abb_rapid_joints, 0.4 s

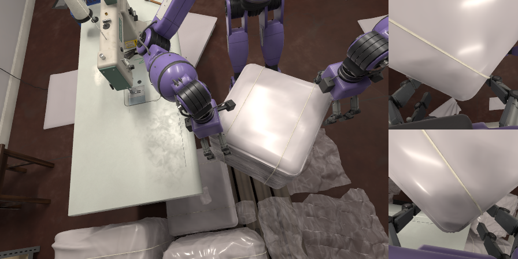R joints 41 54 -4 103 63 -101 116, 554 -309 927, 12 16 -98, 99 2 13, 128. L joints 73 49 -50 111 70 -98 -14, 507 66 934, 2 -3 -100, -100 -9 -1, 128. Torso joints 478. Camera 805 -322 1642, -38 -7 -92, 15 98 -14
T_ROB_R: MoveAbsJ [40.9,53.8,-4.4,103.1,62.9,-101.2,115.5], vmax, fine, tool0;
T_ROB_R: g_MoveTo 128.0;
T_ROB_L: MoveAbsJ [73.0,48.8,-50.4,111.4,70.0,-98.1,-14.5], vmax, fine, tool0;
T_ROB_L: g_MoveTo 128.0;
Set_torso [478.0];

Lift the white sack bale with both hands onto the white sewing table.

T_ROB_R: MoveAbsJ [46.3,55.2,-1.0,106.0,69.5,-107.6,121.5], vmax, fine, tool0;
T_ROB_L: MoveAbsJ [78.3,49.3,-45.6,114.1,77.4,-101.3,-14.0], vmax, fine, tool0;
Set_torso [479.4];
